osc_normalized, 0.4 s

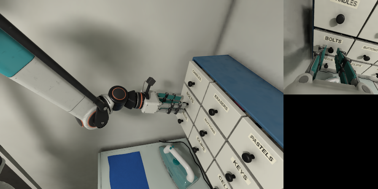R 701 265 1364, 97 0 -26, 0 -100 0, 37. Camera 444 -166 1798, 18 75 -63, 98 -21 4

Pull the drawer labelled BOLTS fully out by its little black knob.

[0.125, -0.002, -0.030, 0.000, 0.000, 0.000, 0.41]
